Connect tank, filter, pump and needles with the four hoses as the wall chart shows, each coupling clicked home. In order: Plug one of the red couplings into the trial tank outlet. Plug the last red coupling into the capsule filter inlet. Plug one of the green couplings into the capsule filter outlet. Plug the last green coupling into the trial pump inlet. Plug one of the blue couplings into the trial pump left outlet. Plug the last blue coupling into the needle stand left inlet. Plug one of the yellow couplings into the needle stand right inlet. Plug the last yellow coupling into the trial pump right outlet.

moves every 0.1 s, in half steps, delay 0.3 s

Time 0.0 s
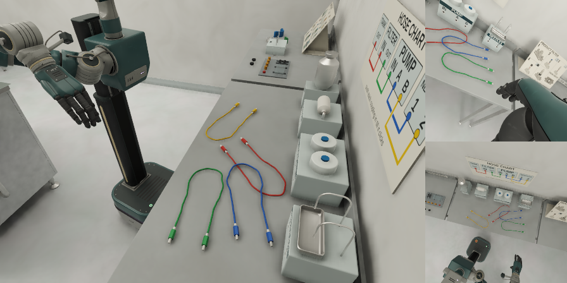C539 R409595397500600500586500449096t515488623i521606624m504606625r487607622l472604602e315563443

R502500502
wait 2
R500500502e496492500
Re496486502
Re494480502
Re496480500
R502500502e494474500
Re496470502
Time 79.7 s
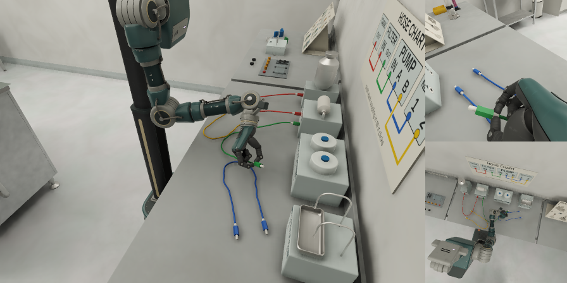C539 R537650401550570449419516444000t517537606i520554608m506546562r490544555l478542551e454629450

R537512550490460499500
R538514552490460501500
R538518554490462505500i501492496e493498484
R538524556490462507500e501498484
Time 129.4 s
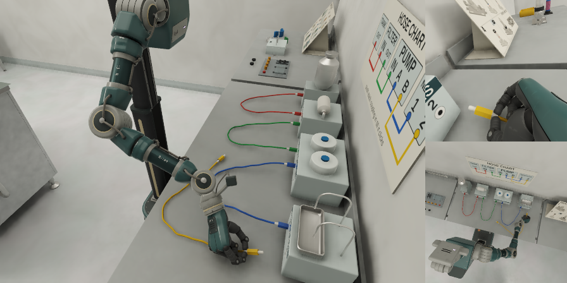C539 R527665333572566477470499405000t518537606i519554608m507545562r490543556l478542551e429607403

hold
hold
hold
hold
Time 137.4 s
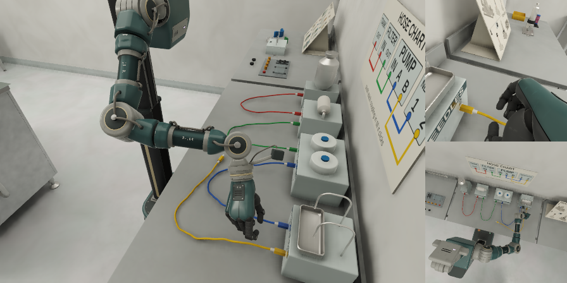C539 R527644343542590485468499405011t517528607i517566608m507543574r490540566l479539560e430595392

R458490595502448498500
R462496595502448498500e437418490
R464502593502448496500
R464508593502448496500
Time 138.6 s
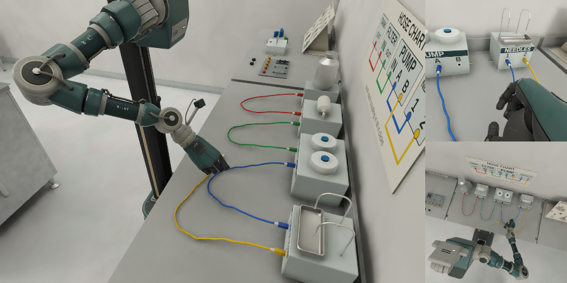C539 R504646401536587534569500428011t517528607i517566608m507543574r490540566l479539560e398565390

R499556546502476500500
R504544532500488500500
R503528518
R501514510
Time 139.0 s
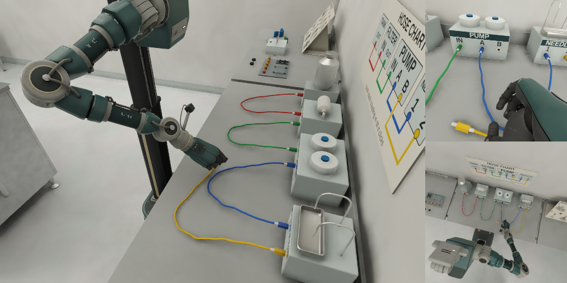C539 R501657416526586544587499451011t517528607i517566608m507543574r490540566l479539560e403571389

hold
hold
hold
hold
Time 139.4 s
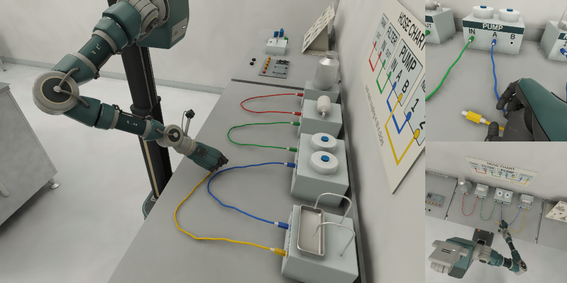C539 R502663419524586545589499454011t517528607i517566608m507543574r490540566l479539560e403575391

hold
R502500500
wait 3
R503510510500502500500
R505522516
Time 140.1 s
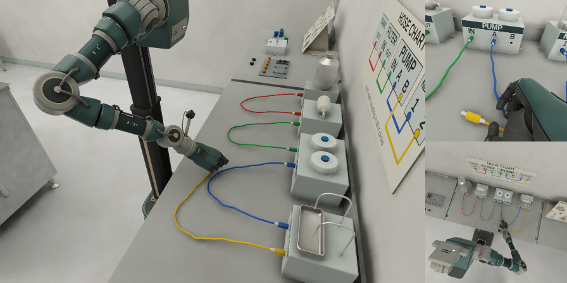C539 R502663419524586545589499454011t517528607i517566608m507543574r490540566l479539560e404575390

R507530522500504500500
R509532521500506500500
R509530519
R507524514
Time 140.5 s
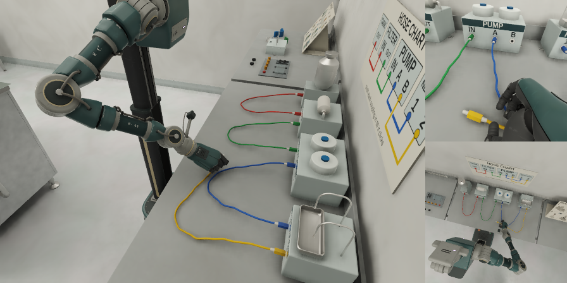C539 R503666421525586545588499453011t517528607i517566608m507543574r490540566l479539560e404580393

R503518508
R502512506
R500512506t500503500i500497500
Rt500505500i501495500
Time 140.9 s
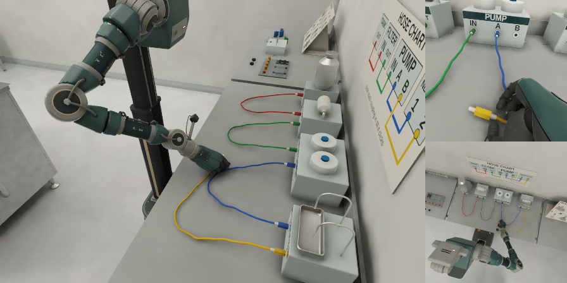C539 R504671424526586544587499451011t517528607i517566608m507543574r490540566l479539560e404586397

hold
Ri501495500
Ri500495500
Rt500501500i500495500
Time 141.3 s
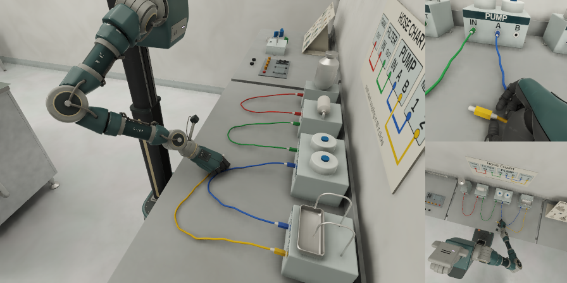C539 R505671423526586543587498451007t518531607i518562608m507543574r490540565l479539559e403587397

Rt500502500i500495500
Rt500503500i501495500
Rt500504500i501495500
Rt500499500i500499500
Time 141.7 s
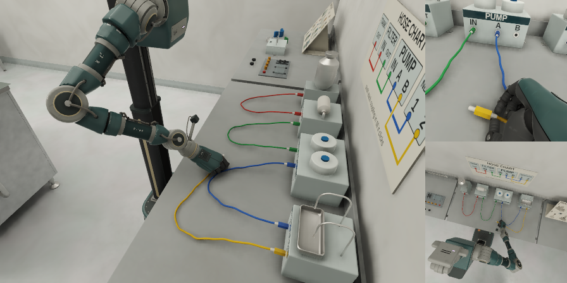C539 R505671423526587543587498451001t518534607i518557608m507543574r490539565l479539559e403587397

Rt500504497i501495497m500500499r500501500l500501499
Rt501510495i502490494m500500497r500501498l501500498
Rt501514493i502487492r500500497l501500497
Rm500500497r500500497l501500497
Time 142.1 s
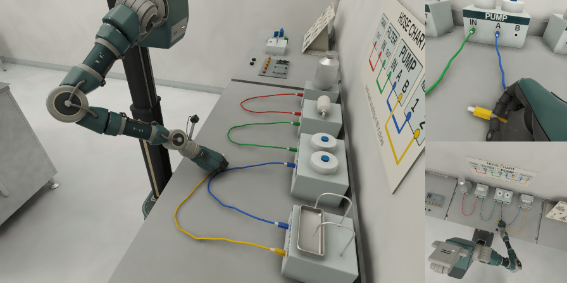C539 R505671423526587543587498451000t518535607i519554608m507543574r490540565l479539559e403587397

Ri503488492m500500497r500500497
Rm500500497r500500497l501500497
Rt501513493m500500497
R495508508t502515491i503486490m500500497r500500497l500500498
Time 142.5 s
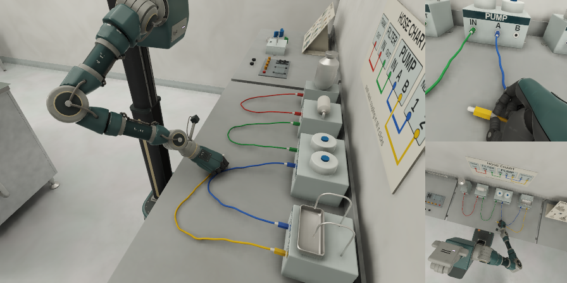C539 R505671423526587543587498451000t518536606i520553608m507543571r490540563l479539556e404587397

R494502506t502518489i504483488m500500497l500500498
R494496506m500500497r500501497l500501498
R496486504m500500497
R498472504t502519489m500501498r500501498
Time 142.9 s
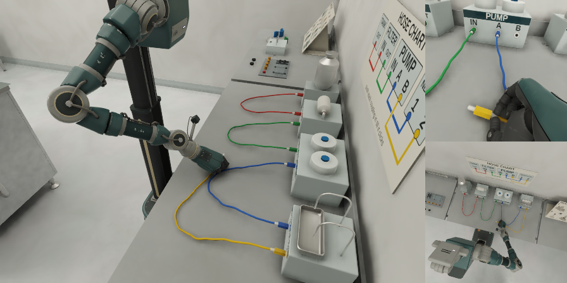C539 R505671423526586543587498451000t518536606i519553608m507544567r490540560l479539554e404586397

R504456500t502517490i504484489r500501498l500501499
R508446497502502500500t501513493i502488492m500501499
R517438491502510500500t501509496i502491495m500501499r500501498l500501499
R525436486504518498500t501509495r500501499l500501499e497472486
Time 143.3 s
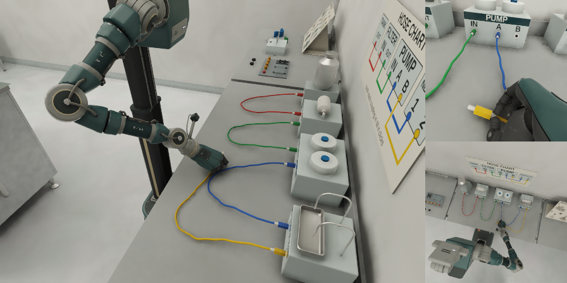C539 R505668424526586544587499451000t518537606i519552608m507544563r490541558l479540552e404583394

R529446482506528496500e490498505
R529460480508536493500r500502499e484524523
R529472482508540493500t501511494i502490493e481548539
R531480482506540494500t501510495i502491494
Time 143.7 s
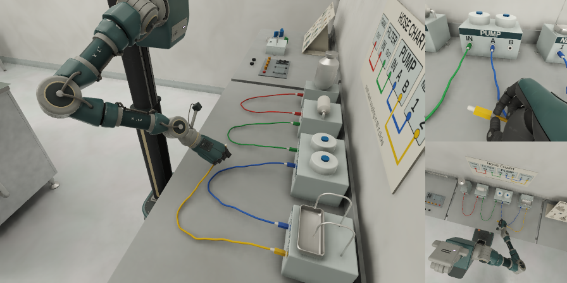C539 R509655421530585544583500444000t518536607i519553608m507545562r490542556l478541551e403578392

R531488482504540494500
R531494482504540494500
R531498482504540494500
R533500482503540492500
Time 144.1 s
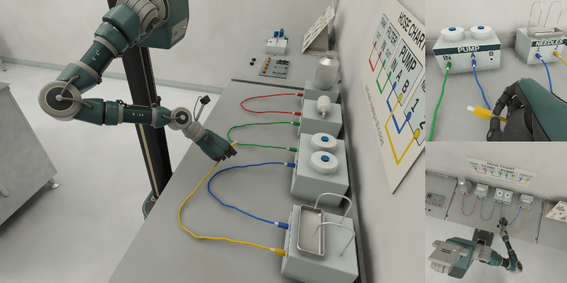C539 R516649416547581536561500421000t518536607i519553608m507545562r490543555l478542551e400590402

R533504482503540492500e523570569
R533508484503540492500
R533512484501540492500
R533516484501540492500
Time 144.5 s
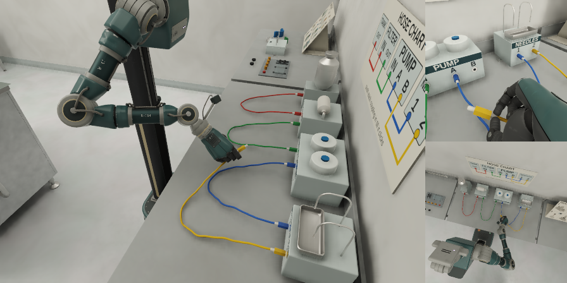C539 R523649412558578525540500408000t518536607i519553608m507545562r490543555l478542551e403606416

R535518482501540492500
R537522481501540492500e561552570
R539526481499540492500e569544568
R541530481497538492500e574538563
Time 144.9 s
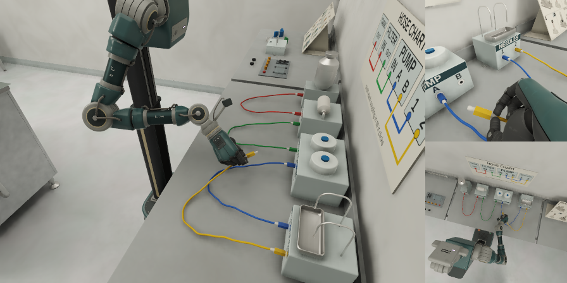C539 R531652407568573506509500400000t518536607i519553608m507545562r490543555l478542551e413619432

R541532483497536492500i502490493e575528545
R541536485500532494500i502491494e571518517
R541536487500524494500e564508492
R539534487498516496500e555502478
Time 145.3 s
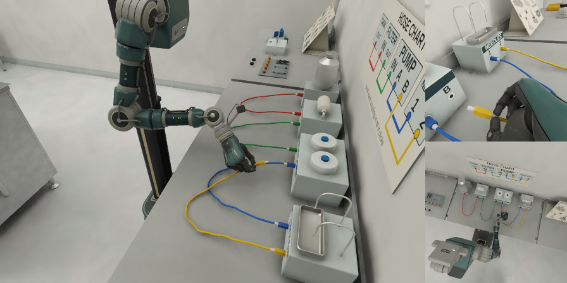C539 R540658402571569487482500402000t518536607i519553608m507545562r490543555l478542551e427627444

R529528490e541500481
R520520493e527500490
R510512499
hold
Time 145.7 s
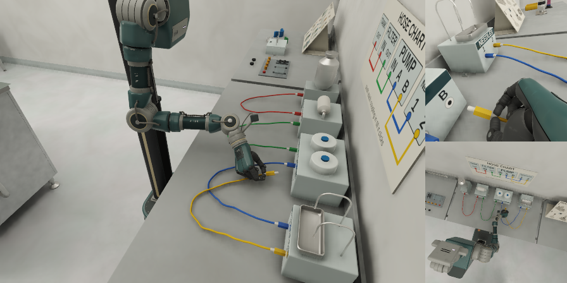C539 R547664399571567478470500405000t518536607i519553608m507545562r490543555l478542551e439628442

hold
hold
R506498498
R514496493
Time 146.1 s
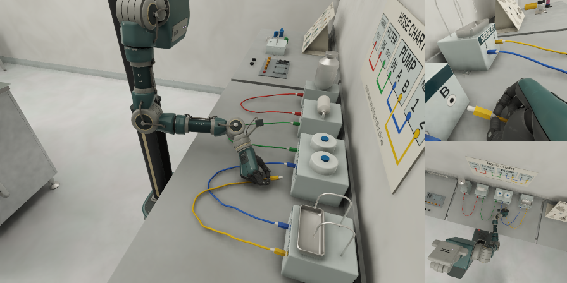C539 R549667398571567478470500405000t518536607i519553608m507545562r490544555l478542550e440628442

R521494489500502498500
R525494488
R525496490
R522498493
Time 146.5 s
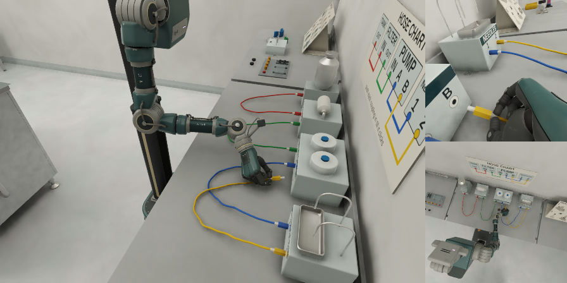C539 R552666396571567477469500405000t518536607i519553608m507545562r490544555l478542550e443628441

R516498495500500500500
R512498497
R510498499
R508496499500500502500
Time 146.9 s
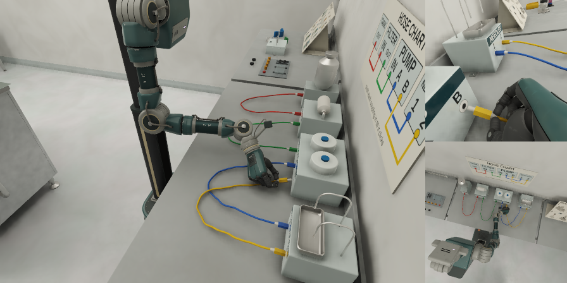C539 R556666394571567477469500405000t518536607i519553608m507545562r490544555l478542550e448628441

R504490502505502512500e517496491
R500482506510504523500e528492476
R501474508512506535500t501511494i502489493e542488467
R502470506513506541500t502513493i503487492e554486474
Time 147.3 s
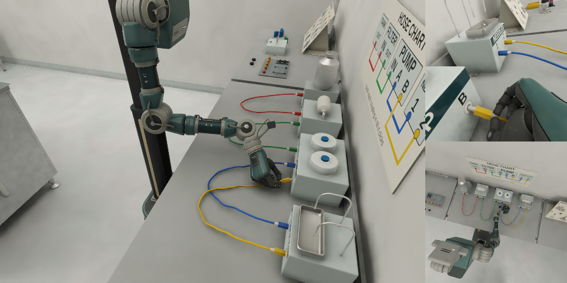C539 R557665394567571478468500405000t518536607i519553608m507545562r490544555l478542550e450627440

R504472506515506539500t502515491i503486490e561486486
R506474506512506533500t502517490i503484489
R506484506507504520500t503518489i504483488
R504492504t503519488i504482487
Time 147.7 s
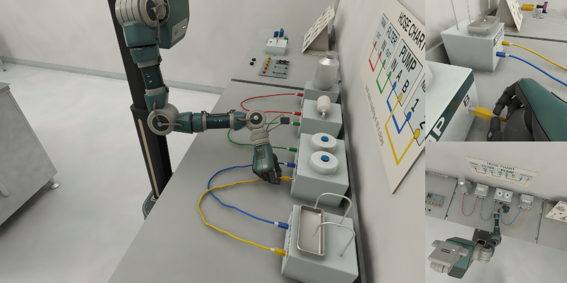C539 R556662395548586482464500407000t517536607i519553608m507545562r490544555l478542550e459625436

hold
R502496500500500500500
hold
R508496499506500498500
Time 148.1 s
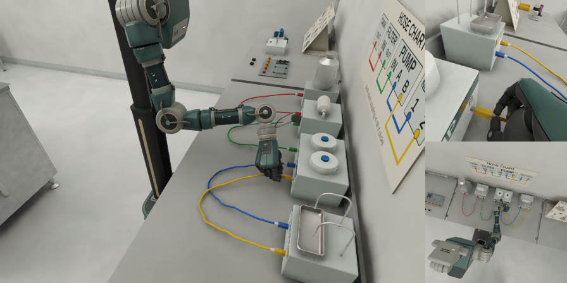C539 R557660395540590484463500407000t517537606i519553608m507545562r490544555l478542550e464624436

R514494499512500495500
R520494497514498493500e513492487
R522494497514498495500e515490481
R524492494514500495500e517490483
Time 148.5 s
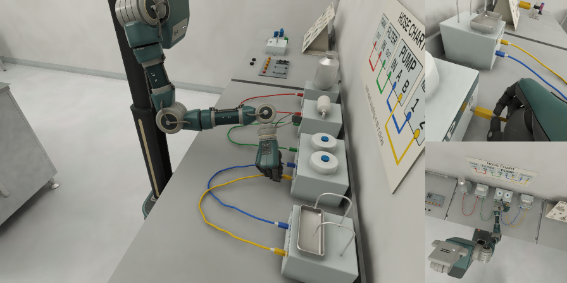C539 R557660395540591488463504407000t517537606i519553608m507545562r490544555l478542550e465624435

R526494496512500495500
R528494496510500493500
R530492496508498493500e515490485
Re513490483
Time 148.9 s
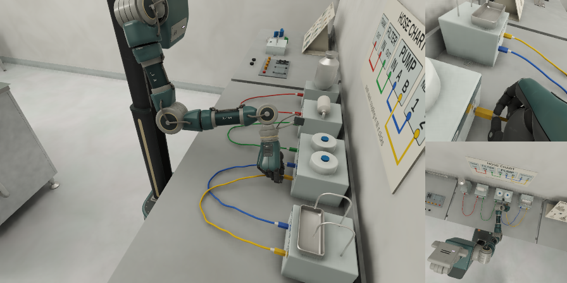C539 R558660395542591496462513408000t516537606i519553608m507545562r490544555l478542550e466623433

R524490498
R524490498
hold
R522490499
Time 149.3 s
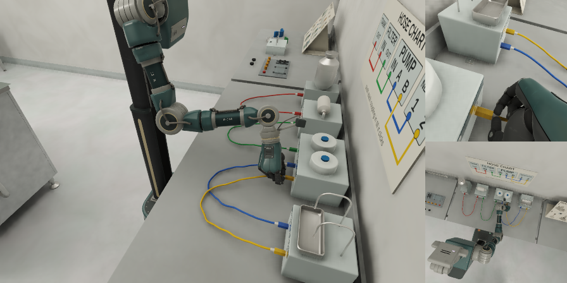C539 R559660395543590500463517409000t516537606i519553608m507545562r490544555l478542550e466622431

R516492499
R510494499
R504496502
R500498502
R498498502500500500500
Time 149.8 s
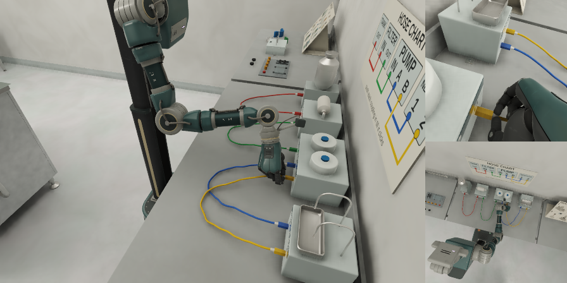C539 R559660395544590500463518409000t516537606i519553608m507545562r490544555l478542550e465622431

R498498502
hold
hold
Rt503516490i503484489m500500501r499499501l500500501
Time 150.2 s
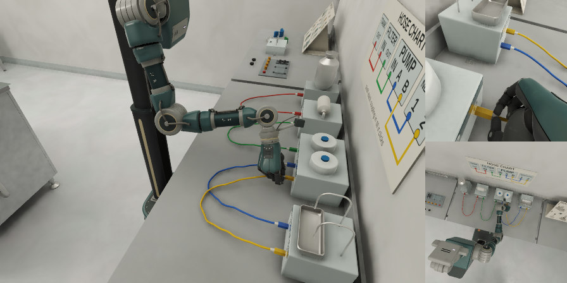C539 R559660395544590500463518409000t516537606i519553608m507545562r490544555l478542550e465623431

Rt502507495i501495494m500499505r500498504
Rt501496499i499508498m500497508r500498508l501498505
Rt501491501i498512499m499499507r500499506l501497508
Rt501490502i498513500r500499503
R496498502t500493501i499508501m500500502r500500502
Rt500498500i500502501m500500503r500500502
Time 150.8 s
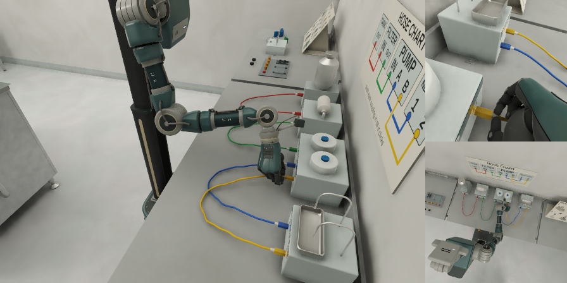C539 R559660395544590500463518409002t517534606i518559606m507543570r490541562l479540555e464623431

Rm500500504r500500502
Rr500500502
Rt500501500
Rr500499501
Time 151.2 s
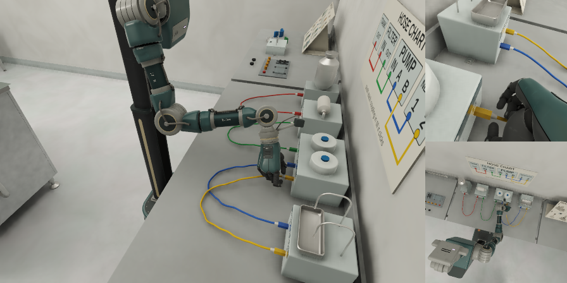C539 R558660394544590500463518409012t517528607i518566608m506543573r490541564l479539559e464623431

hold
R494488504
R486472507
R473454510
R457442515
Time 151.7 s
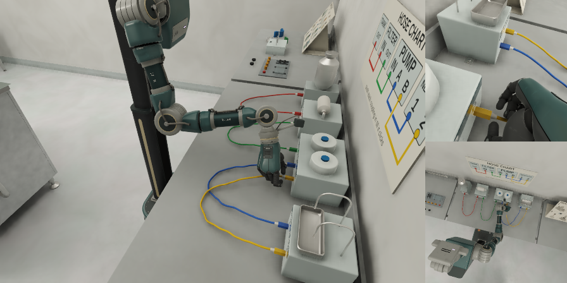C539 R558659395544590500463518409011t517528607i518566608m506543575r490540566l479539559e464623431

R445436520e461504489
R437434522e457502487
R431436523e455502489
R428438525
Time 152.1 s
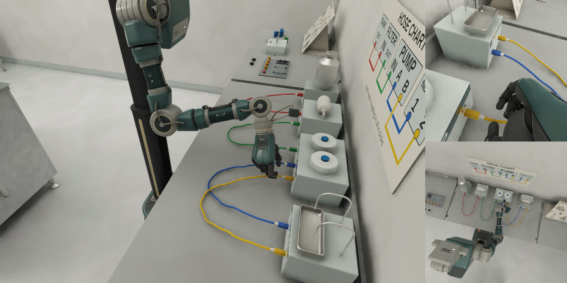C539 R550649397544590499463518409011t517528607i518566608m506543575r490540566l479539559e458624430

R430444525
R435452522
R447462518
R459472515
